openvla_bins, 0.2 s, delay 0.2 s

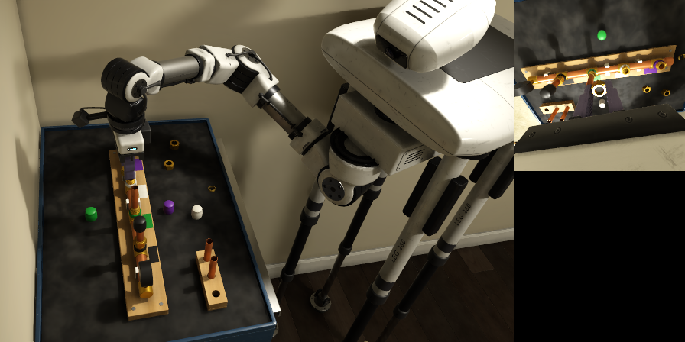R -272 -5 1042, -16 71 69, -35 -69 63, 23. Base. Camera 923, 15 -71 -69

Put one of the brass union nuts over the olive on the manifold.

129 132 128 129 126 125 0 128 128 128
